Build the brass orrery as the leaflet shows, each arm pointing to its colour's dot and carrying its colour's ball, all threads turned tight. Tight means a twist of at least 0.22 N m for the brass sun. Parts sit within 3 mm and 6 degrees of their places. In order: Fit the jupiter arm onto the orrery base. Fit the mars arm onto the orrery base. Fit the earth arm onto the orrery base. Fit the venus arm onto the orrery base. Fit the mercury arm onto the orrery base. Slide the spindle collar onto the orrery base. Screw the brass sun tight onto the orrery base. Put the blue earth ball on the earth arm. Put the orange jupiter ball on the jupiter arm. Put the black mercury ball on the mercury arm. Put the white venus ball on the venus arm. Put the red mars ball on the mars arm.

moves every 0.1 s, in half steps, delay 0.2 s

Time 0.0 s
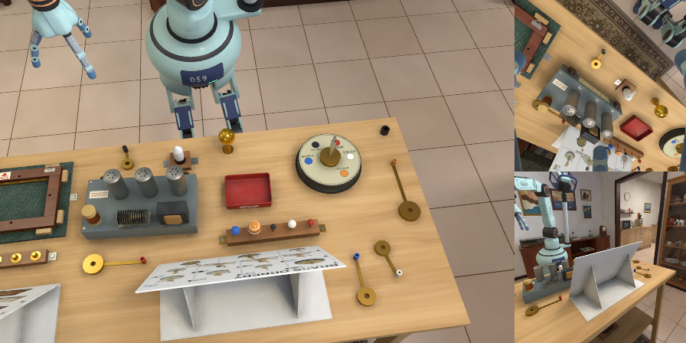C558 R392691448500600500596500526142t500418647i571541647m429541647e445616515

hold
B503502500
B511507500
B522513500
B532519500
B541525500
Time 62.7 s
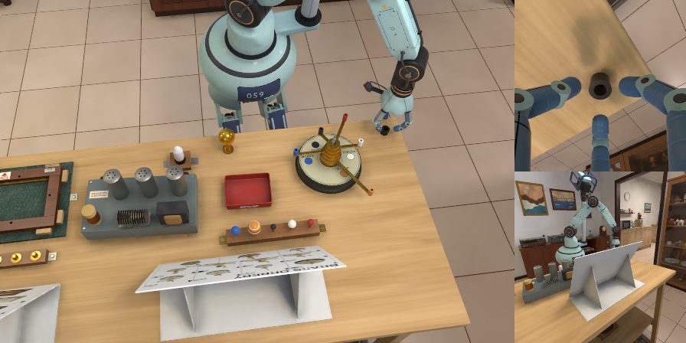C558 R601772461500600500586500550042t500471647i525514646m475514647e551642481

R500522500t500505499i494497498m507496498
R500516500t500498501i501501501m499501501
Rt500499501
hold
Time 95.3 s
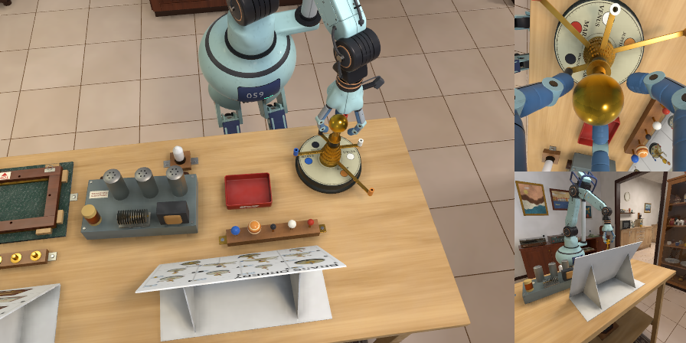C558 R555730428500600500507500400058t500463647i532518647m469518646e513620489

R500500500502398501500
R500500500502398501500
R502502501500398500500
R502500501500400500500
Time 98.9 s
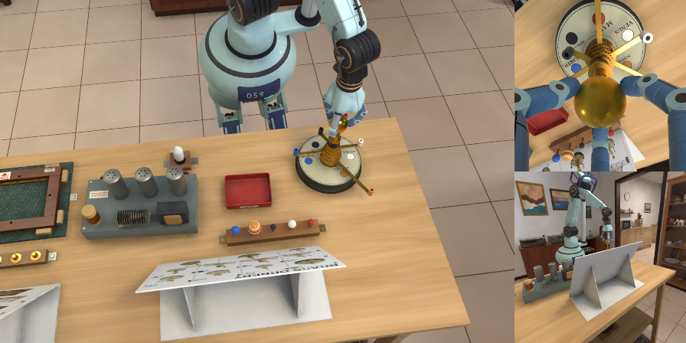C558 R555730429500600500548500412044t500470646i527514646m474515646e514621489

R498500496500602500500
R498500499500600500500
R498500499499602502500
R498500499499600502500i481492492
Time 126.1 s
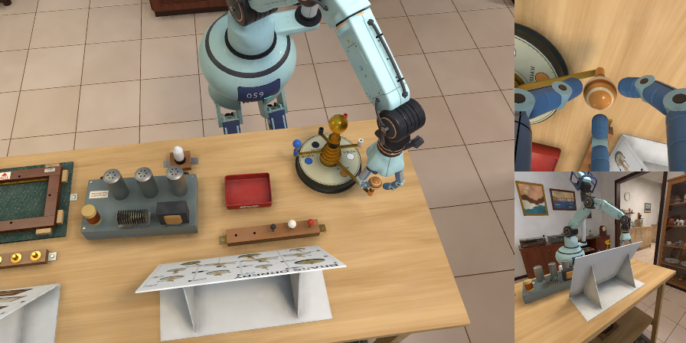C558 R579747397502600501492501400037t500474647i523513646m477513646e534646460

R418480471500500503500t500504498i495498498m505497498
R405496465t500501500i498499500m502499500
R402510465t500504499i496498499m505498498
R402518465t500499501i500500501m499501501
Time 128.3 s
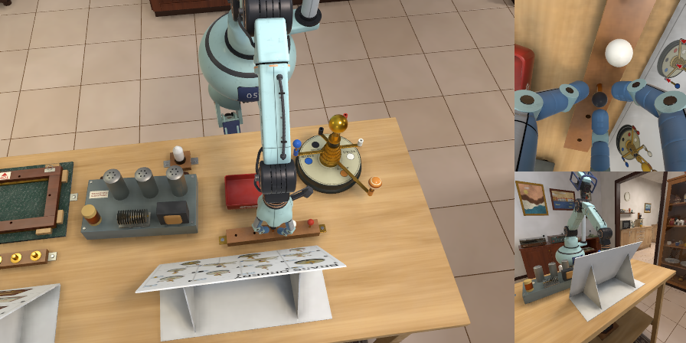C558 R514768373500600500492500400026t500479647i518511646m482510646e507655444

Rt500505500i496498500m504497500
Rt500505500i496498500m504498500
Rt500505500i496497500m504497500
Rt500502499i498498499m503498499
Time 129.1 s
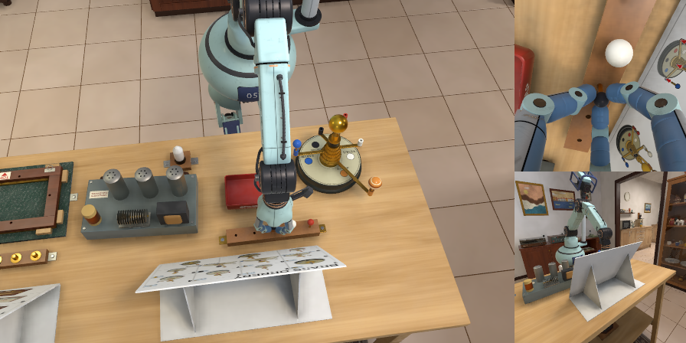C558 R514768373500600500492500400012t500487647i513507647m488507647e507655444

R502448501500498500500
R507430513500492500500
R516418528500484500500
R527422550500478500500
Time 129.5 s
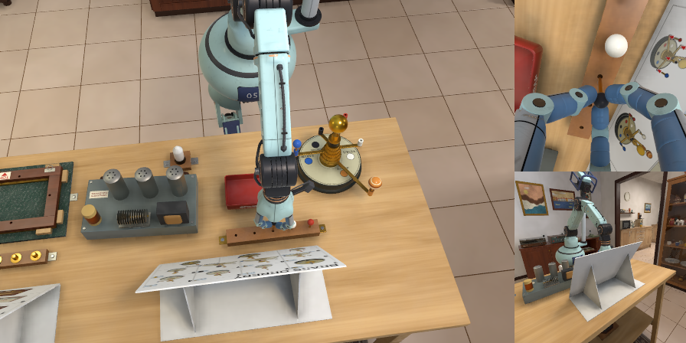C558 R514758373500600500493500400010t500488646i512507646m488507646e506648449

R535434569502476501500
R540444578503474500500
R544452583503474500500
R542458585502476501500
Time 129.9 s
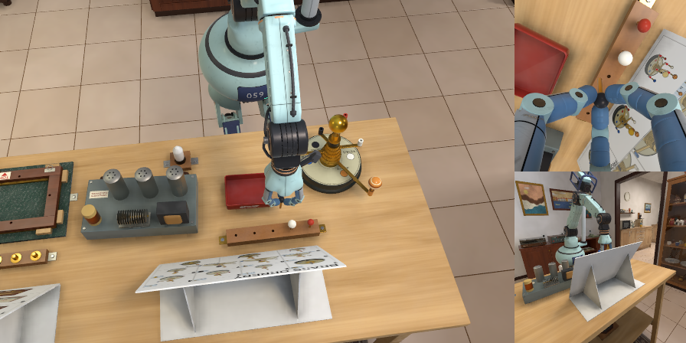C558 R519743383500600499507499400010t500488646i512507646m488507646e508638459

R544458586502474501500
R547456586503474500500
R547456586503474500500
R544458583501476498500
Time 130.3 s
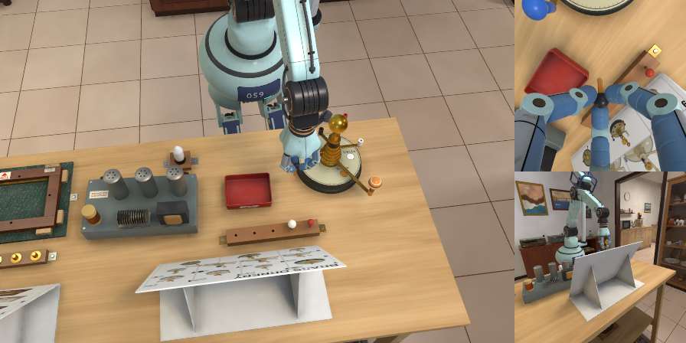C558 R528733402499600499527499404010t500488646i512507646m488507646e510626475

R544458586501476498500
R544460586503476500500
R542466582503476500500
R538490568503478500500
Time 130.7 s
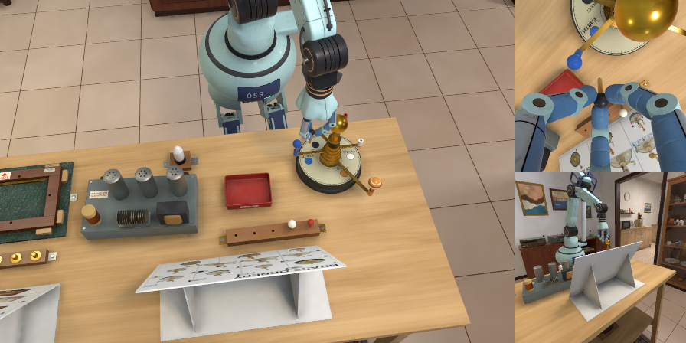C558 R538724421500600499544499410010t500488646i512507646m488507646e508619492

R529522554503482500500
R519552533503484500500
R511568519501484498500
R505560509
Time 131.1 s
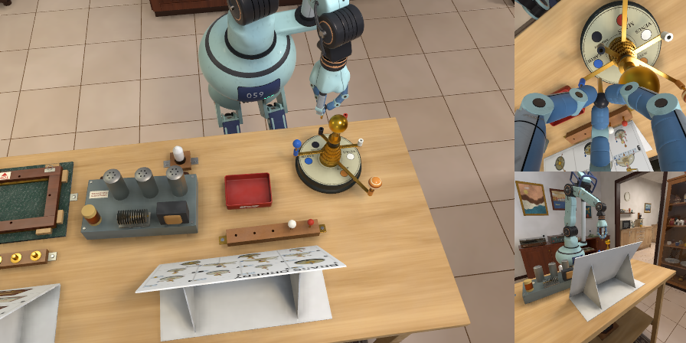C558 R546723437500600500560500420010t500488646i512507646m488506646e507616500

R502538504500496500500
R502516501
R500506500
hold
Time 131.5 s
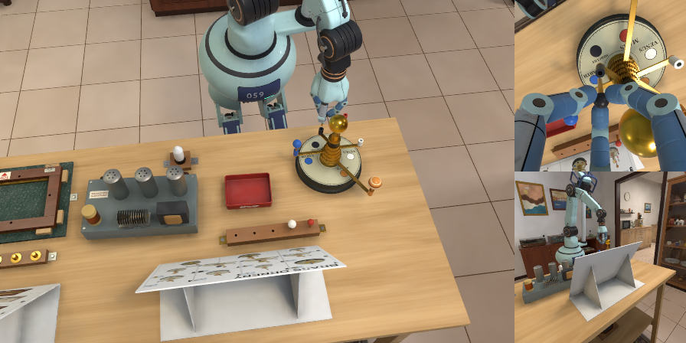C558 R547734439500600500565500424010t500488646i512507646m488506646e509618496

hold
R500500500
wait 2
R500504500500500497500
R499510502499500494500
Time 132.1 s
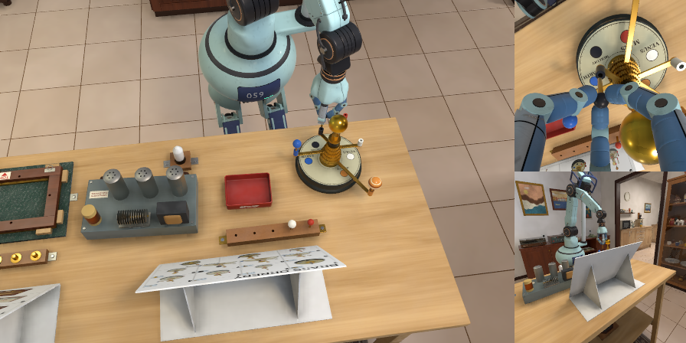C558 R547735439500600500565500424010t500488646i512507646m488506646e509618495

R499512502499500494500
R500510500
R500510500
R500510500
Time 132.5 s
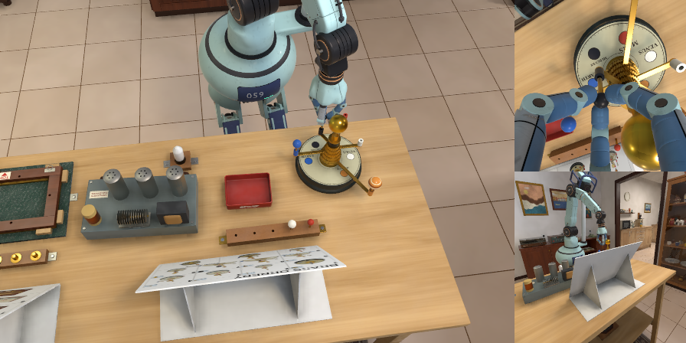C558 R547737439503600500565498424010t500488646i512507646m488506646e509618495

hold
R500502500
hold
hold
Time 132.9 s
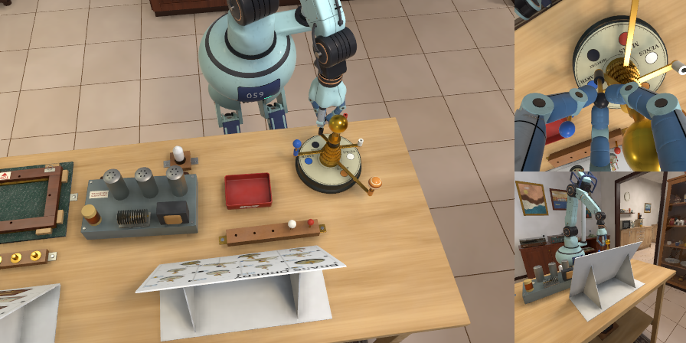C558 R547738439503600500565498424010t500488646i512507646m488506646e510618494

R500510500
R500520500
R500520500
R500512500
R499506502
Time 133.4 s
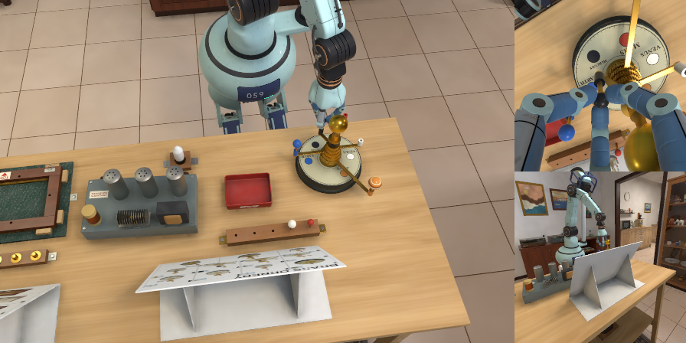C558 R547740439503600500565498424010t500488646i512507646m488506646e510619493

hold
hold
hold
Rt500506497i492496496m508496496
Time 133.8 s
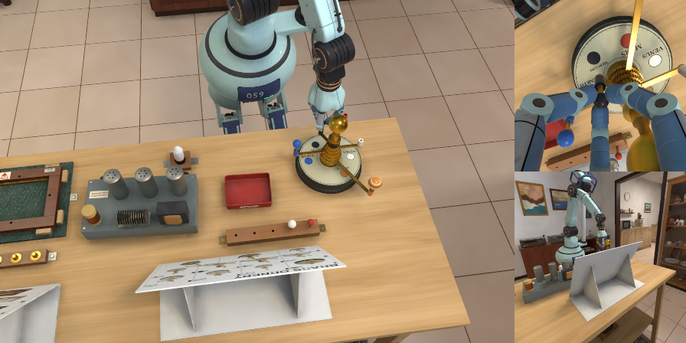C558 R547742439503600500565498424010t500488646i512507646m488506646e511619492

R500498500t500501500i499500500m501500500
Rt500498500i502501500m498501500
R500496500t500496500i504502500m497502500
R500486500t500493500i505503500m495503500
R501468498i505503500m495503500
R498442496500494500500t500496500i502501500m497502500
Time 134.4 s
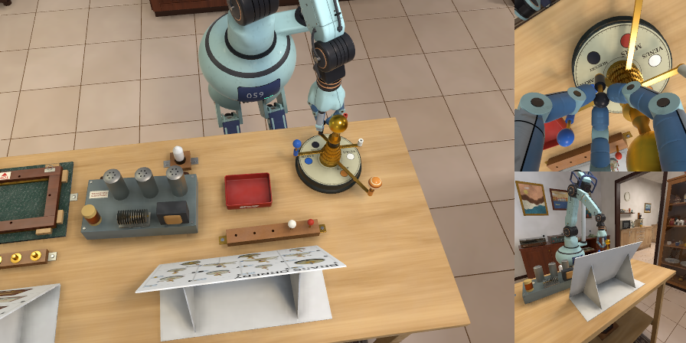C558 R547742439503600500565498424015t500485646i514509646m486508646e511619492

R496420489500488500500t500495500i504502500m496502500
R492416475502486501500m497502500
R487428456500486503500
R480460433500484503500
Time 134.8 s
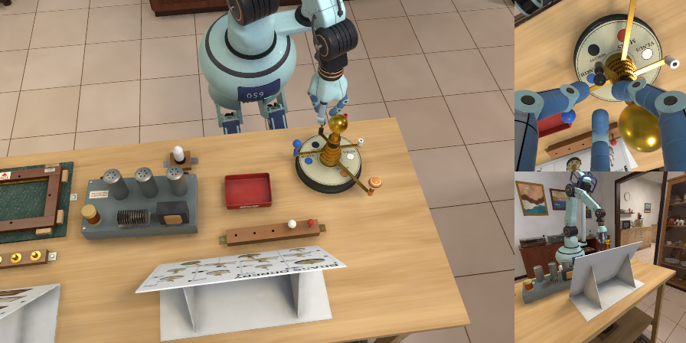C558 R546727438503600499569497428028t500478646i519511646m481511646e506616500

R472490414499482502500
R469510404500482500500
R466520401499482502500
R465524400499482502500
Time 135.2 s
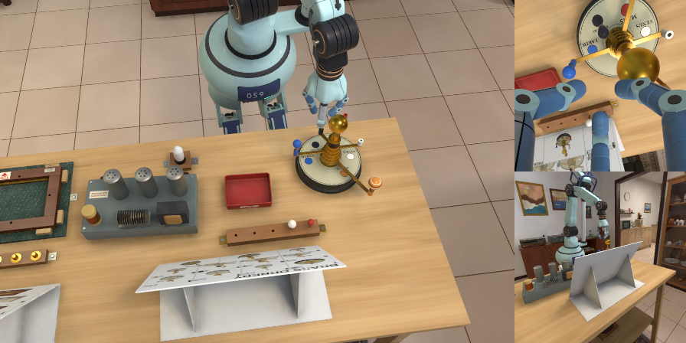C558 R542720425502600500576498436032t500476646i521512646m479512646e508618495

R466524399499482502500
R467524397499482502500
R467526400499482502500
R468534408496482502500
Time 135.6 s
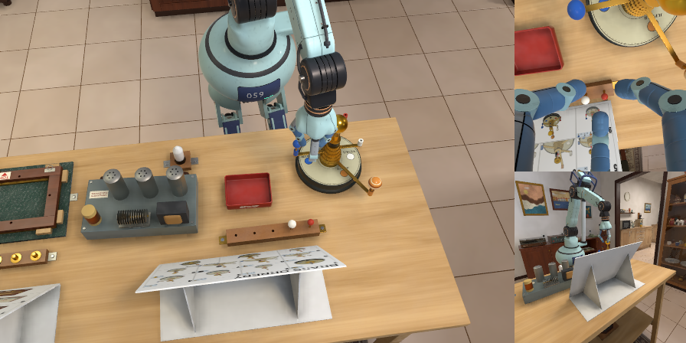C558 R534725400502600501586499448032t500476646i521512646m479512646e511628473

R472548416496482502500
R480572435499482502500
R487592456499482502500
R491604473497482500500
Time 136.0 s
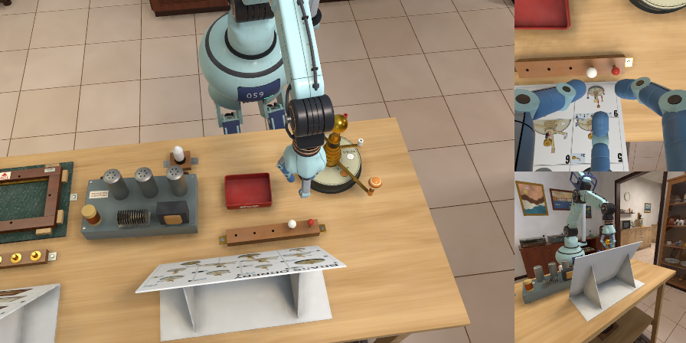C558 R528733380501600501592500461032t500476646i521512646m479512646e511640457

R494606485497482500500
R498598493499488502500
R500584497499494502500
R500560500
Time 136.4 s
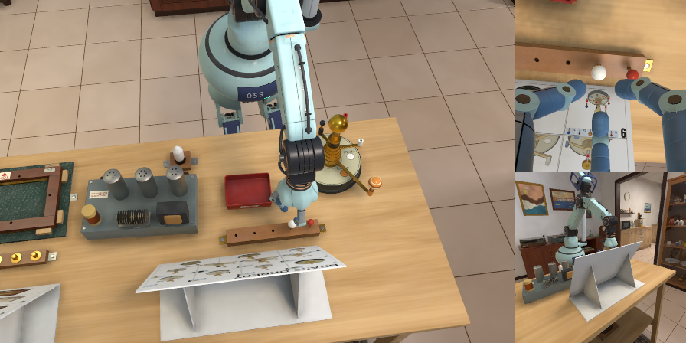C558 R526755375500600501596500473032t500476646i521512646m479512646e512651448

R500536503
hold
R500504500
hold
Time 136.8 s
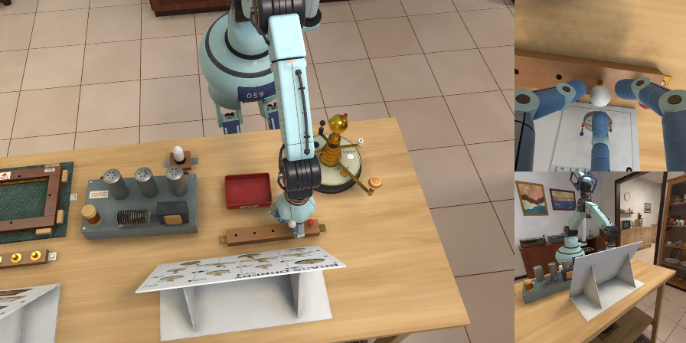C558 R526767375500600500597501475032t500476646i521512646m479512646e512655445

hold
Rt500506500i495497500m505497500
R500502500t500512500i490494500m510494500
Rt500512500i490494500m510494500
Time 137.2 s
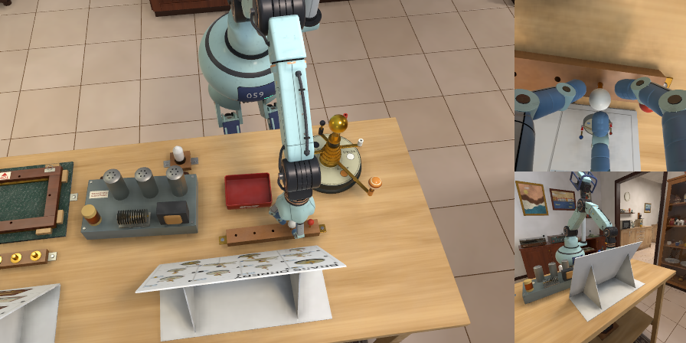C558 R526767375500600500597500475031t500477647i521512646m480512646e512655445

Rt500502499i497498499m503498499
Rt500505496i492495495m508495495
Rt500510494i486492491m514492491
Rt500512494i485492491m516491491
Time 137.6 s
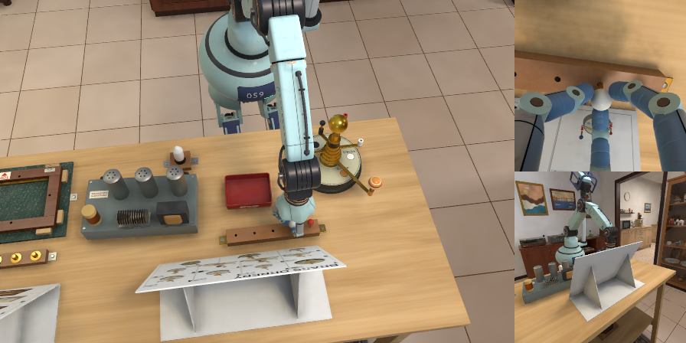C558 R526767375500600500597500475019t500483647i516509647m485509647e512655445

R500498500m515492491
R500488500
R500474500
R500460500
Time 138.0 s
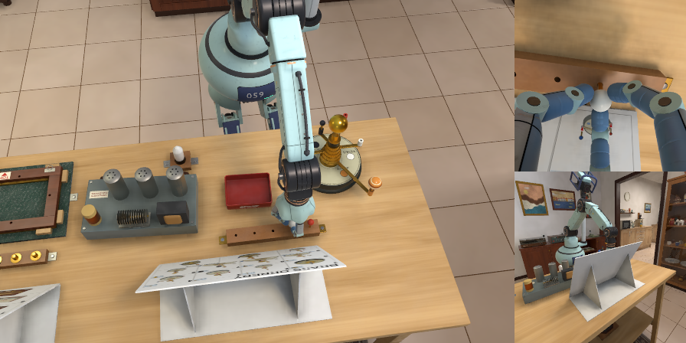C558 R526766375500600500597500475016t500484646i515508646m486508646e512654445

R502448501
R505426504500504500500
R508408509500508500500
R515400517500510500500
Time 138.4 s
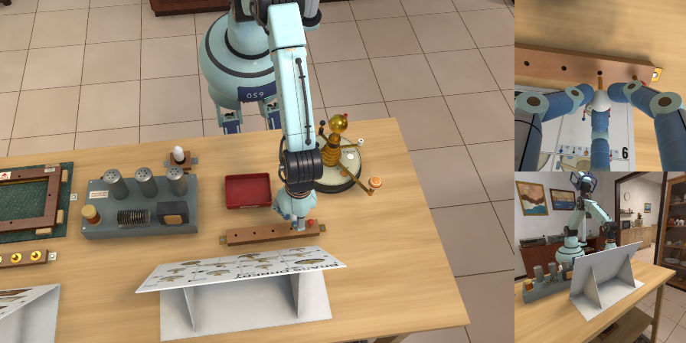C558 R527754375500600500596500473016t500484646i515508646m486508646e512648449

R524402527501510498500
R536410541501510498500
R546424552502510501500
R554438564502510501500
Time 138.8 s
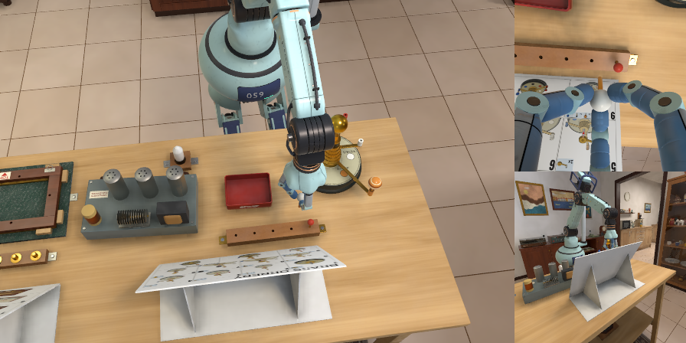C558 R532733381500600499594499466016t500484646i515508646m486508646e512638460

R563452571503510500500
R567468576501510498500
R569480578500512500500
R570486582502512501500
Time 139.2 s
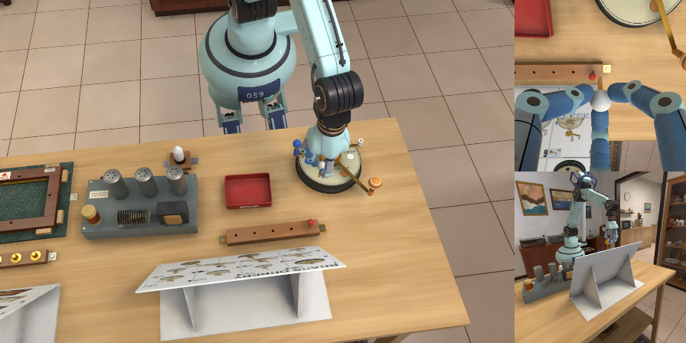C558 R543722394500600500592500460016t500484646i515508646m486508646e514631469

R570490582503510500500
R570496579501510498500
R570504579501510498500
R567520576501510498500
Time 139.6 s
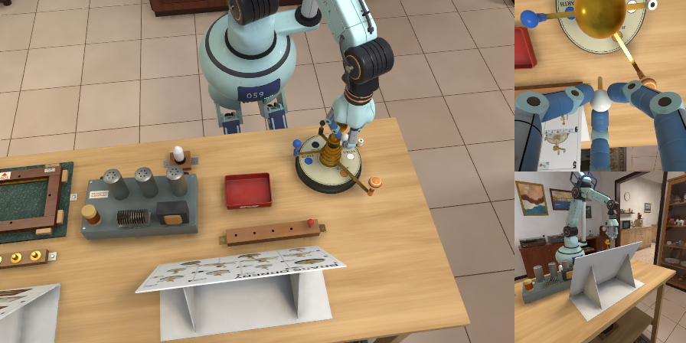C558 R560720415499600499587500451016t500484646i515508646m486508646e517624483

R563538571501510498500
R546558552501510498500
R529568534501508498500
R515556517
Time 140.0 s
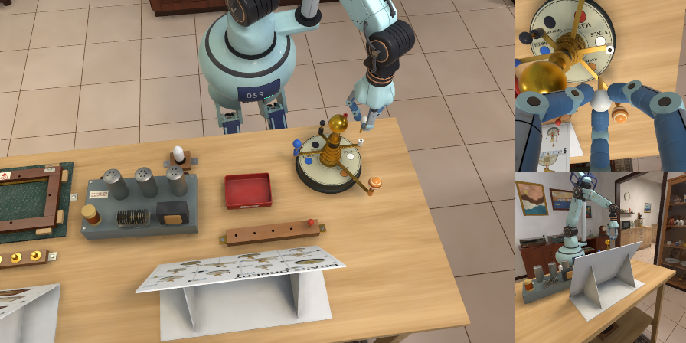C558 R572726429500600499584500445016t500484646i515508646m486508646e520623486

R503536505
R500516500
R498506499
R500502500
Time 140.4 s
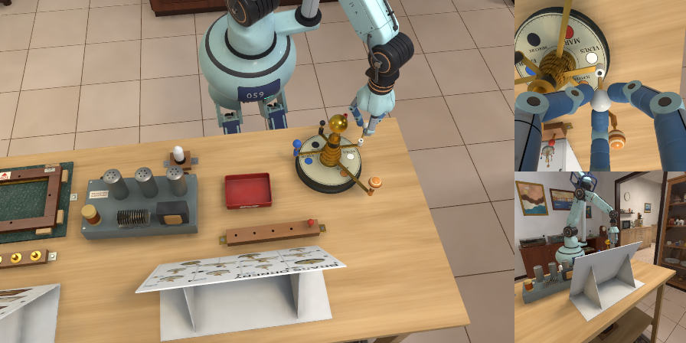C558 R575736432500600500582500443016t500484646i515508646m486508646e524625484

hold
R500500500
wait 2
R498506499501500498500
R497512498
R498512499501500498500
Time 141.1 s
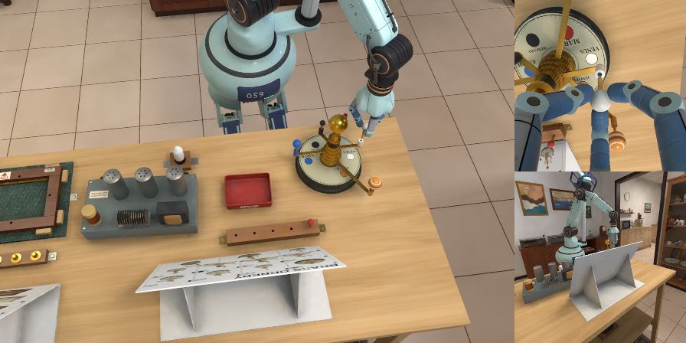C558 R575737432500600500582500443016t500484646i515508646m486508646e524625483

R500510500
R500512500
R500512500
hold
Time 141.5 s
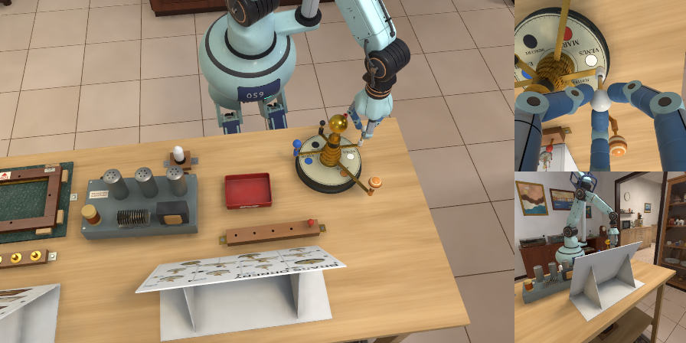C558 R574740432501600501582499443016t500484646i515508646m486508646e525626482

hold
hold
hold
hold
R500510500
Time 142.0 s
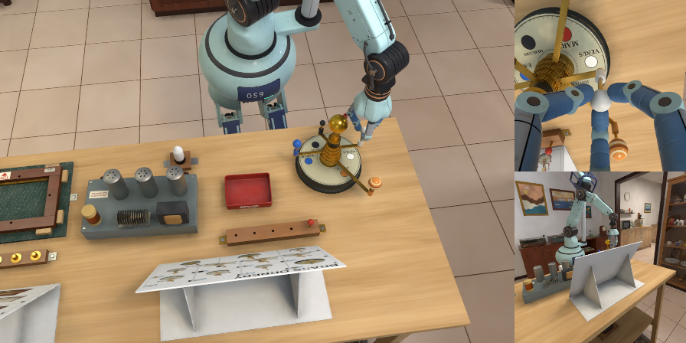C558 R574741432501600501582499443016t500484646i515508646m486508646e525627481

R500518500
R500518500
R500514500
hold
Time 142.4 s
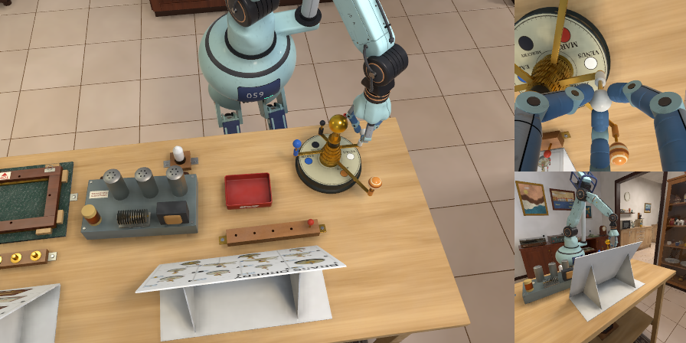C558 R574744432501600501582499443016t500484646i515508646m486508646e526628480

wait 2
Rt500508496i489493494m511494494
Rt500503498i496498498m504498498
Rt500499500i501501500m499500500
R500496500t500497500i503502500m497502500
R500486500t500495500i504502500m496502500
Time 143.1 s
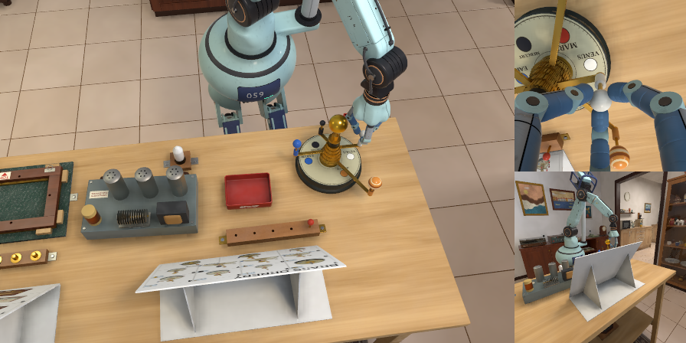C558 R574745432501600501582499443018t500483646i515508646m485508646e526628480

R500470500t500494500i505503500m495503500
R497442498i503502500
R495420493t500499501i500501501m499501501
R488414480
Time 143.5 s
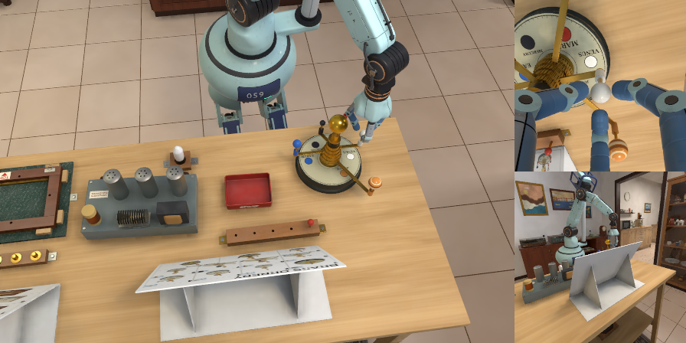C558 R574737431501600501582499443030t500477646i520511646m480511646e524626483

R477422464m501500500
R464452446
R454484430
R448508420
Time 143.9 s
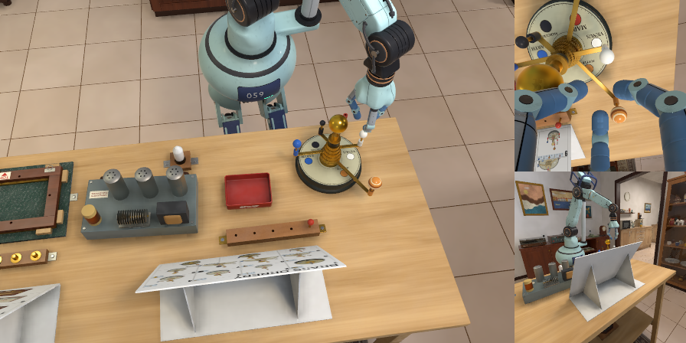C558 R569722424502600501582499443029t500478647i519512647m481511647e519623485

R445516415499500502500
R442520413
R440522411
R442522413
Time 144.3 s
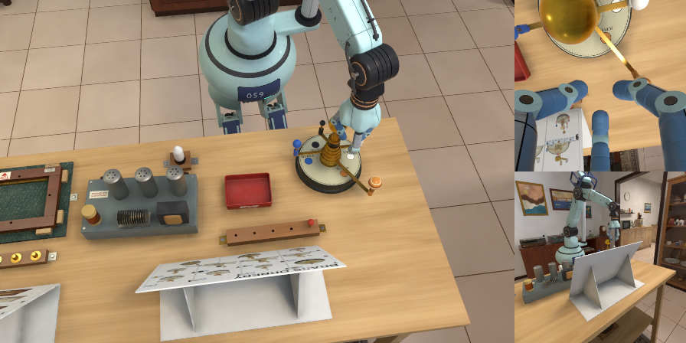C558 R559724408501600501582500443029t500478647i519511647m481511646e519626478

R442524413
R447532422
R455546431498500503500
R464570446
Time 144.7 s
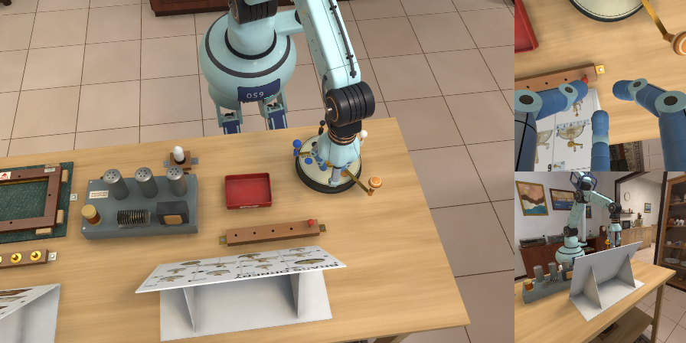C558 R545730387501600501582500443029t500478647i519511647m481511646e517636463

R474590462
R485602478
R492602488
R497596495
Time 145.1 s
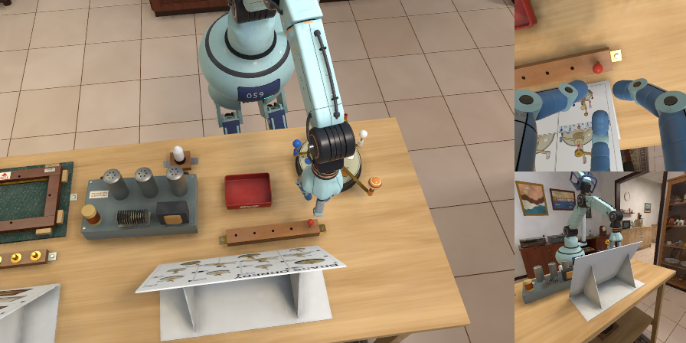C558 R539748377500600501582501443029t500478647i519512647m481511646e517647452

R500580497
R500554500
R502532501
R500514500
